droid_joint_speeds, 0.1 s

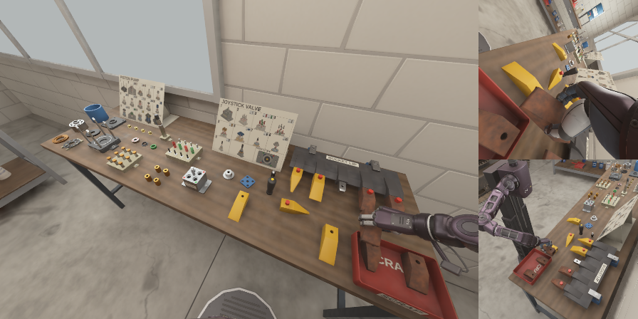R joints 38 82 -58 97 118 -43 -92, 436 -348 135, 34 -7 -94, 20 98 0, 38, tips 13 15 105, 21 65 105, 7 65 105, -9 36 47, -18 35 43. Torso joints 788. Base. Camera 129 15 651, 68 17 -71, 25 -97 0

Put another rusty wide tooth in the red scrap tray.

[0.00, -0.01, 0.00, -0.01, 0.00, -0.01, -0.01, 0.72, 0.000, 0.000, 0.000, 0.000, 0.000, 0.000, 0.000, 0.000, 0.000, 0.000, 0.000, 0.000, 0.000, 0.000, 0.000, 0.000, -0.037, 0.097, -0.45]
